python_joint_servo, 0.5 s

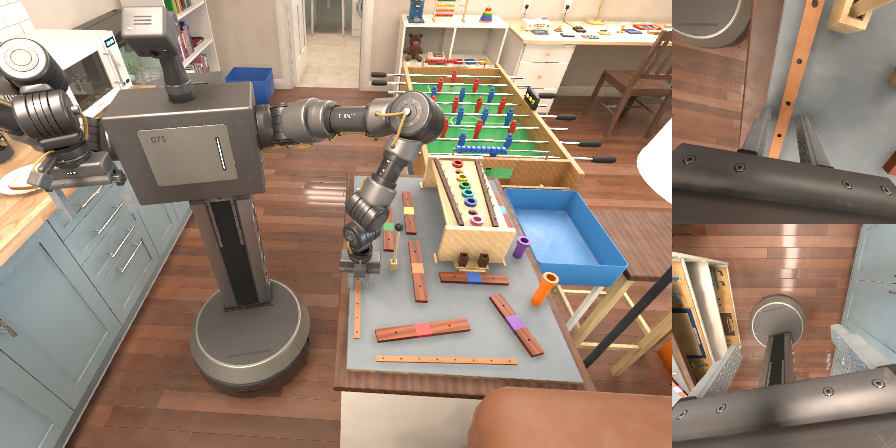R joints 140 25 -94 126 -75 46 -165, 359 -146 381, 0 0 -100, 0 -100 0, 110. L joints -59 132 13 127 -35 -10 136, 363 413 24, 0 0 -100, 23 97 0, 32. Torso joints 747. Base. Camera 1014 237 866, -73 12 -67, 17 99 0
right.servo_j([2.435, 0.444, -1.633, 2.198, -1.317, 0.807, -2.874])
right.gripper.move(0.110)
left.servo_j([-1.023, 2.305, 0.230, 2.218, -0.618, -0.170, 2.379])
left.gripper.move(0.032)
torso.move(0.747)
base.move(0.000, 0.000, 0.000)

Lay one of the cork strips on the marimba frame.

left.servo_j([-1.022, 2.303, 0.229, 2.218, -0.617, -0.171, 2.373])
left.gripper.move(0.011)
